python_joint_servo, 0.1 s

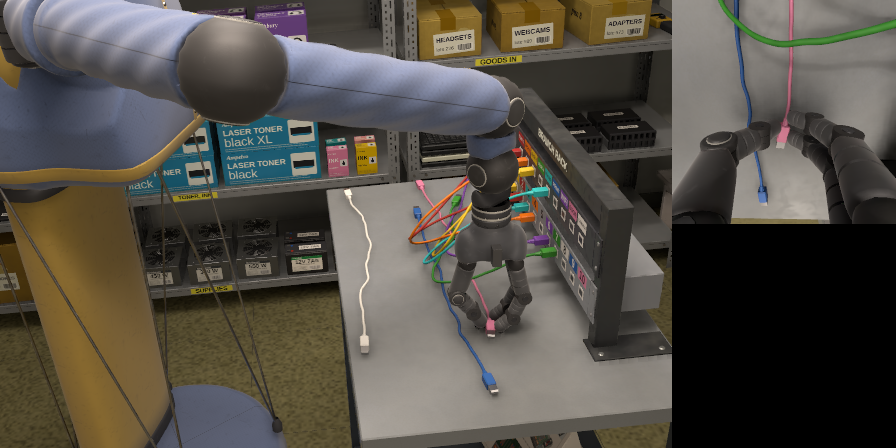R joints 96 38 -115 94 -70 1 129, 805 -268 22, 1 -3 -100, 96 29 0, 6, tips 0 -15 176, 15 13 177, -15 15 178. Torso joints 776. Base. Camera 882 -1336 802, -25 83 -49, 96 25 -7
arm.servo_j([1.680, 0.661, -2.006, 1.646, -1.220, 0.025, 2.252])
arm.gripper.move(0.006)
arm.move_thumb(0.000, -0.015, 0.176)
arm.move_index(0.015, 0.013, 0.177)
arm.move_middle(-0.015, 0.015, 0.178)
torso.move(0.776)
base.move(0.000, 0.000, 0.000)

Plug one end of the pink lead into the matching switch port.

arm.servo_j([1.678, 0.660, -2.007, 1.643, -1.219, 0.024, 2.252])
arm.gripper.move(0.000)
arm.move_thumb(0.000, -0.004, 0.172)
arm.move_index(0.015, 0.006, 0.175)
arm.move_middle(-0.015, 0.004, 0.175)
